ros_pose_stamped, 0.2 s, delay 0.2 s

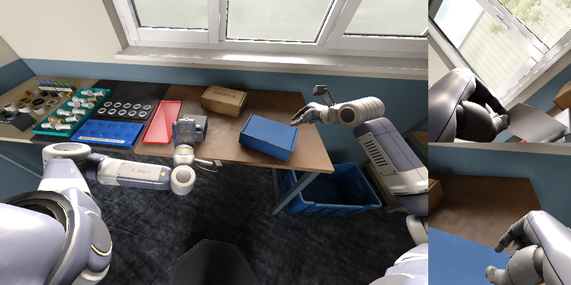R 629 -228 146, 16 48 -87, 95 -31 0, 12, tips 15 28 125, 16 66 126, 6 44 74, -10 40 67, -22 39 60. L 516 180 162, 81 28 -52, -53 -2 -85, 0, tips 15 -41 124, 17 -52 125, 6 -45 63, -10 -42 56, -22 -41 51. Base. Head 10 50. Camera 109 13 575, 63 11 -77, 17 -99 0
right_pose: {position: {x: 0.6293, y: -0.2280, z: 0.1462}, orientation: {x: -0.782, y: -0.567, z: -0.210, w: 0.152}}
right_gripper: {position: 0.0118}
right_thumb: {thumb_x: 0.0154, thumb_y: 0.0279, thumb_z: 0.1245}
right_index: {index_x: 0.0155, index_y: 0.0657, index_z: 0.1258}
right_middle: {middle_x: 0.0064, middle_y: 0.0437, middle_z: 0.0742}
right_ring: {ring_x: -0.0099, ring_y: 0.0399, ring_z: 0.0665}
right_little: {little_x: -0.0217, little_y: 0.0389, little_z: 0.0599}
left_pose: {position: {x: 0.5164, y: 0.1799, z: 0.1619}, orientation: {x: -0.670, y: 0.557, z: -0.252, w: 0.422}}
left_gripper: {position: 0.0000}
left_thumb: {thumb_x: 0.0154, thumb_y: -0.0414, thumb_z: 0.1235}
left_index: {index_x: 0.0166, index_y: -0.0520, index_z: 0.1252}
left_middle: {middle_x: 0.0065, middle_y: -0.0450, middle_z: 0.0628}
left_ring: {ring_x: -0.0100, ring_y: -0.0423, ring_z: 0.0561}
left_little: {little_x: -0.0218, little_y: -0.0414, little_z: 0.0508}
base: {forward: 0.0000, left: 0.0000, turn_left: 0.000}
head: {pan: 0.173, tilt: 0.874}

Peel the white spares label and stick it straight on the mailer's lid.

right_pose: {position: {x: 0.6296, y: -0.2283, z: 0.1459}, orientation: {x: -0.782, y: -0.567, z: -0.210, w: 0.153}}
right_gripper: {position: 0.0120}
right_thumb: {thumb_x: 0.0155, thumb_y: 0.0279, thumb_z: 0.1246}
right_index: {index_x: 0.0154, index_y: 0.0661, index_z: 0.1258}
right_middle: {middle_x: 0.0062, middle_y: 0.0438, middle_z: 0.0737}
right_ring: {ring_x: -0.0100, ring_y: 0.0399, ring_z: 0.0666}
right_little: {little_x: -0.0215, little_y: 0.0390, little_z: 0.0600}
left_pose: {position: {x: 0.5601, y: 0.0902, z: 0.1741}, orientation: {x: -0.640, y: 0.594, z: -0.303, w: 0.381}}
left_thumb: {thumb_x: 0.0159, thumb_y: -0.0490, thumb_z: 0.1208}
left_index: {index_x: 0.0181, index_y: -0.0422, index_z: 0.1209}
left_ring: {ring_x: -0.0103, ring_y: -0.0417, ring_z: 0.0564}
left_little: {little_x: -0.0213, little_y: -0.0409, little_z: 0.0510}
base: {forward: -0.0001, left: 0.0001, turn_left: 0.000}
head: {pan: 0.171, tilt: 0.874}
